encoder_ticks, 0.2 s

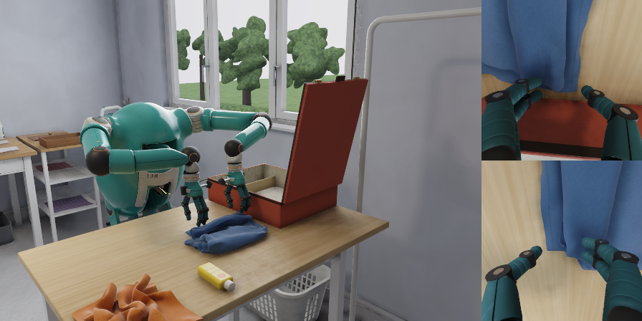R joints 95 45 -72 102 -101 87 -103, 478 -61 57, 6 0 -100, 100 1 6, 61, tips 0 -40 146, 12 38 146, -12 38 146. L joints 98 59 -79 108 -97 78 -108, 483 139 57, 6 0 -100, -100 0 -6, 60, tips 0 39 145, 12 -38 146, -12 -38 146. Torso joints 425. Base. Camera 1625 -822 624, -73 63 -25, 65 76 -1
3126,2555,1233,3212,899,3041,880,61,0,-40,146,12,38,146,-12,38,146,3158,2714,1145,3277,949,2941,821,60,0,39,145,12,-38,146,-12,-38,146,425,0,0,2048

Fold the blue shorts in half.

3114,2552,1222,3229,873,3029,901,62,0,-40,146,12,39,146,-12,39,146,3143,2715,1135,3297,917,2927,837,62,0,40,145,12,-39,146,-12,-39,146,425,0,0,2048
